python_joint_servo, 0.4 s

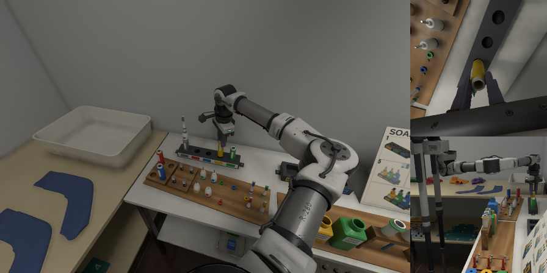R joints 38 95 -90 87 -85 90 -73, 811 51 923, 1 0 -100, 86 52 1, 25. Torso joints 626. Base. Camera 253 16 1427, 75 15 -65, 19 -98 0
arm.servo_j([0.667, 1.665, -1.570, 1.512, -1.487, 1.571, -1.270])
arm.gripper.move(0.025)
torso.move(0.626)
base.move(0.000, 0.000, 0.000)

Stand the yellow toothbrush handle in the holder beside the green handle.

arm.servo_j([0.667, 1.629, -1.605, 1.518, -1.521, 1.533, -1.266])
arm.gripper.move(0.000)
